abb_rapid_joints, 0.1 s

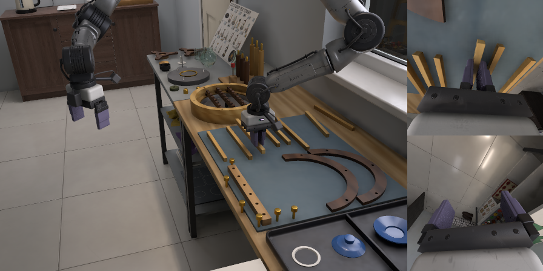R joints 45 14 -59 71 44 -89 45, 558 -85 198, 0 0 -100, 0 100 0, 94. L joints 4 51 -70 111 23 -64 -64, 193 258 50, 0 0 -100, 77 -64 0, 11. Torso joints 549. Base. Camera 1213 772 669, -72 -51 -46, -56 83 -4
T_ROB_R: MoveAbsJ [45.1,14.2,-58.9,71.4,44.1,-89.3,45.1], vmax, fine, tool0;
T_ROB_R: g_MoveTo 94.0;
T_ROB_L: MoveAbsJ [4.4,51.5,-69.7,110.6,22.6,-63.8,-63.6], vmax, fine, tool0;
T_ROB_L: g_MoveTo 10.8;
Set_torso [548.9];
Set_base [0.0,0.0,0.0];

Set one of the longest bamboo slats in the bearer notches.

T_ROB_R: MoveAbsJ [45.1,14.3,-58.9,71.5,44.1,-89.3,45.1], vmax, fine, tool0;
T_ROB_L: MoveAbsJ [5.0,53.8,-70.1,119.6,22.4,-70.0,-63.3], vmax, fine, tool0;
T_ROB_L: g_MoveTo 0.3;
Set_base [0.0,-0.1,0.0];
